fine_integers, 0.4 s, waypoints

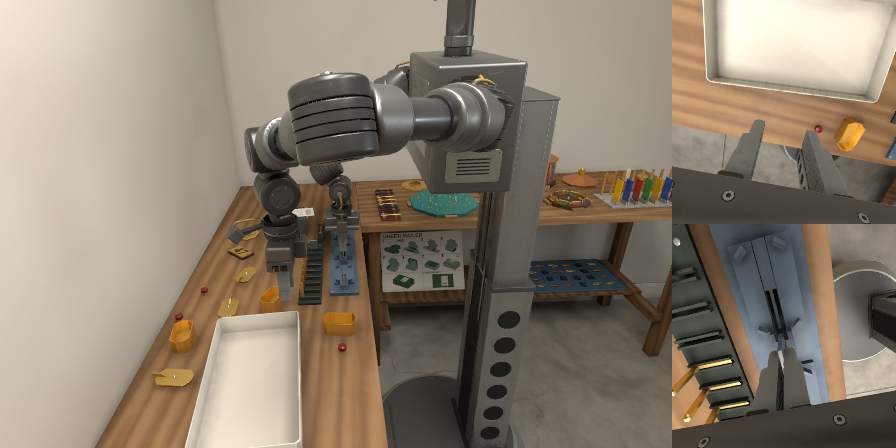R 333 -204 72, 0 0 -100, -100 -1 0, 3. L 441 340 284, 1 0 -100, 0 -100 0, 40. Base. Camera 318 1044 762, 3 -90 -43, -100 -1 -4
33281,-20443,7242,-22307,22118,-22,279,44069,34033,28397,31411,-47,87,3977,0,0,0

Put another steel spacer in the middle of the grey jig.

33320,-20432,6094,-22298,22121,-20,0,44065,34033,28399,31412,-46,87,3977,1,0,0
